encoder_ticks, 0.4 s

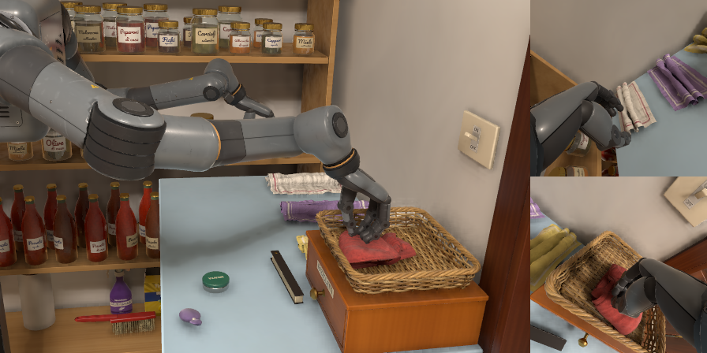R joints 53 57 -61 90 52 -57 48, 684 -241 165, -9 0 -100, 100 3 -9, 1, tips 18 40 122, 24 56 124, 6 57 124, -13 56 121. L joints 8 39 -9 107 22 -67 30, 596 354 151, 8 0 -100, -99 -13 -8, 42, tips 16 -17 123, 26 -75 125, 6 -76 125, -15 -76 121. Torso joints 690. Base. Camera 342 -1144 630, 17 92 -36, 99 -16 4
2650,2699,1352,3067,2637,1394,2595,1,18,40,122,24,56,124,6,57,124,-13,56,121,2135,2492,1946,3267,2301,1281,2385,42,16,-17,123,26,-75,125,6,-76,125,-15,-76,121,690,0,0,2048

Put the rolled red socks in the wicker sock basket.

2646,2690,1348,3055,2630,1402,2595,8,17,34,124,24,59,125,6,59,124,-13,59,121,2136,2492,1946,3266,2301,1281,2384,42,17,-18,124,26,-75,125,6,-75,125,-15,-76,121,690,0,0,2048
